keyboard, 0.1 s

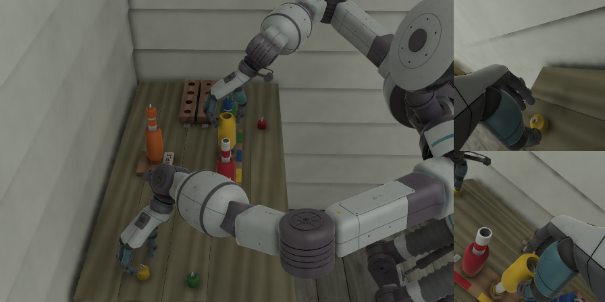R -7 1004 1500, 0 100 -1, -99 0 -14, 48, tips 21 22 153, 33 91 154, 9 89 154. L -240 1175 1067, 0 100 0, 67 0 74, 47, tips 21 -24 153, 34 -92 154, 9 -91 154. Base. Camera 1240, 0 60 80, 100 0 0

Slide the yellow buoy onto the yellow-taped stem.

R> f18 x15
